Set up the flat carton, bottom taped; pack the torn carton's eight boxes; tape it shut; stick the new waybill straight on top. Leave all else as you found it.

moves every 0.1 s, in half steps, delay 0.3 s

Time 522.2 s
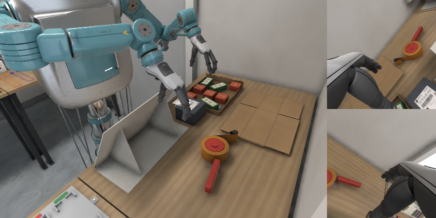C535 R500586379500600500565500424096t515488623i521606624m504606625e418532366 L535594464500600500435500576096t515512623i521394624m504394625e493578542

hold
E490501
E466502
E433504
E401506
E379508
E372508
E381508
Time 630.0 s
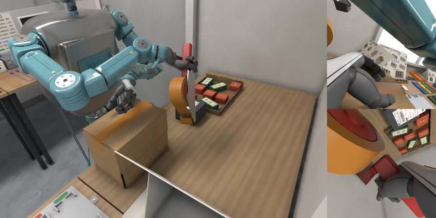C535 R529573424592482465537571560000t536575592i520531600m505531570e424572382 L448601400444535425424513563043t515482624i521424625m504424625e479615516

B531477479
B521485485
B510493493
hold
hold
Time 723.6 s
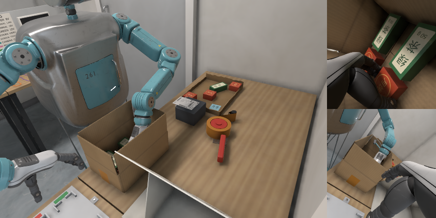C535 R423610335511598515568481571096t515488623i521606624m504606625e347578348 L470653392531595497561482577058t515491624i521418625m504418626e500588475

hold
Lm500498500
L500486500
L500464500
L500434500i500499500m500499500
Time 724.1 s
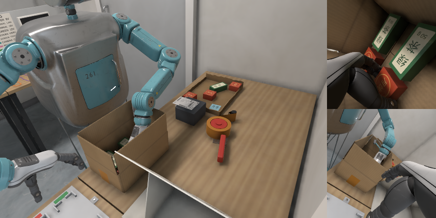C535 R423610335511598515568481571096t515488623i521606624m504606625e347578348 L470653392531595497561482577063t515493624i521415625m504414625e500588475

L500410500m500500499
L500384500m500501500
L500362500e522424490
L503350501497498503500t500499500e523418497
L509350505492494506500
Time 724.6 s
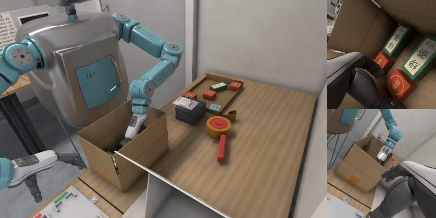C535 R423610335511598515568481571096t515488623i521606624m504606625e347578348 L470637392531595497561483577065t515493624i521414625m504413625e503582475

L523376518477482512500
L546416535452464521500
L562448547434452529500
L570460555426452530500
L571466558424458527500
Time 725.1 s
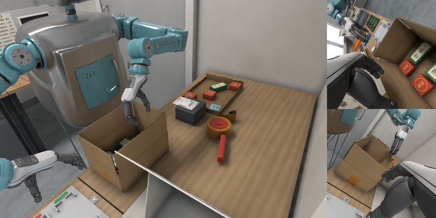C535 R423610335511598515568481571096t515488623i521606624m504606625e347578348 L472604393527596490557492582064t515493624i521414625m504414625e510565478

L574472564426466520500
L575480566429472513500e448588650
L568492566438484503500e438566632
L559502566447494495500e429556612
L555508565450500491500e414564588
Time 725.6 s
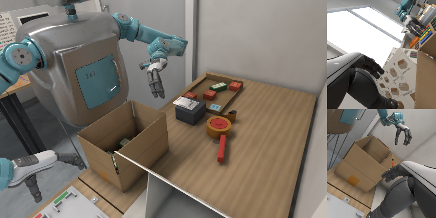C535 R423610335512598515568481571096t515488623i521606624m504606625e347578348 L490591405518578441518557580063t515493624i521414625m504414625e512586518

L558526577460510485500
L563550595475526474500
L563564608490540467500
L557578615515550469500e518432547
L550588620543552473500e536414532
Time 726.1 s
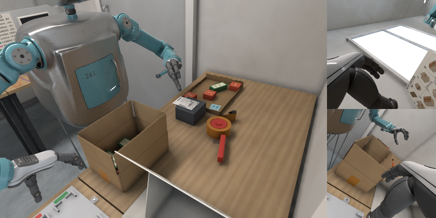C535 R423610335512598515568481571096t515488623i521606624m504606625e347578348 L508590425521540411521587544063t515493624i521414625m504414625e494600546

L543592623565546480500
L538588625579540487500
L535582629589532494500
L531574631593522498500
L525564631592510501500
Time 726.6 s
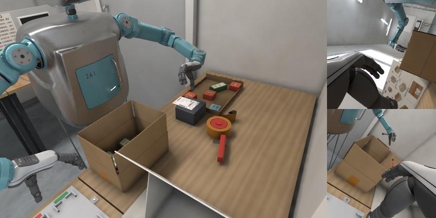C535 R423610335511598515568481571096t515488623i521606624m504606625e347578348 L520611455495563422558565549063t515493624i521414625m504414625e497584558

L521556626587502503500
L518550610576500504500
L514548586560500502500
L506550554538500501500
L502546530518500501500
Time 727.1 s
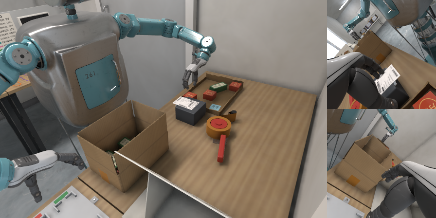C535 R423610335511598515568481571096t515488623i521606624m504606625e347578348 L527629490488599488566517573063t515493624i521414625m504414625e501572559

L499528512507500501500
hold
L500502500
hold
L501506502t500501500i500499500m500498500
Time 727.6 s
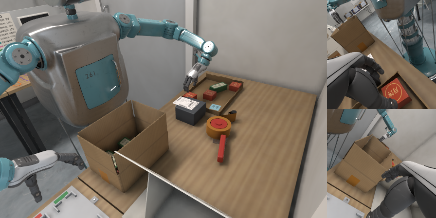C535 R423610335511598515568481571096t515488623i521606624m504606625e347578348 L528638501487599511566501575063t515493624i521414625m504414625e503574556

L500520500
L499538498m500499500
L497550499
L497552499
L500544500
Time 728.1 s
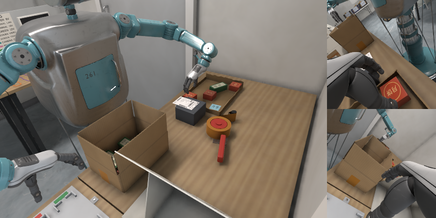C535 R423610335511598515568481571096t515488623i521606624m504606625e347578348 L528641501487599511566500575065t515493624i521413625m504413625e503574556

L500530500
L500514500
Lm500499500
hold
Lm500498500
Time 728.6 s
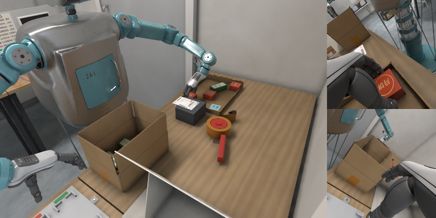C535 R423610335511598515568481571096t515488623i521606624m504606625e347578348 L528652501487599511566500575065t515493624i521413625m504414625e503579553

Lt500496500i500505500m500503500
Lt500495500i500506500m500505500
Lt500495500
Lt500495500i500505500m500505500
Lt500501500i500501500m499500500
L500500500t500495500i500503500m500501500
Lt501489499i500506499m500503499
